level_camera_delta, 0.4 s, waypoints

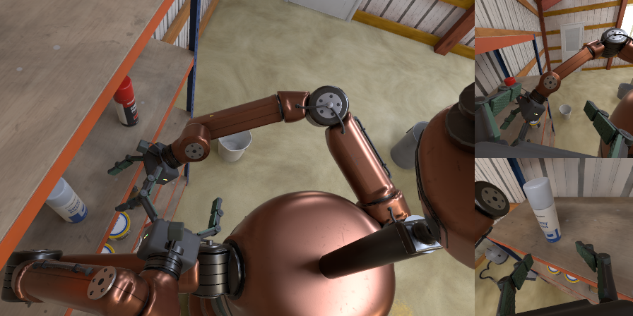R -196 816 323, -76 59 -29, -35 0 94, 102. L -3 616 263, 16 29 94, 89 36 -27, 138. Camera 909, 15 86 48, 99 -17 0

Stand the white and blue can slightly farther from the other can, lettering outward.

done
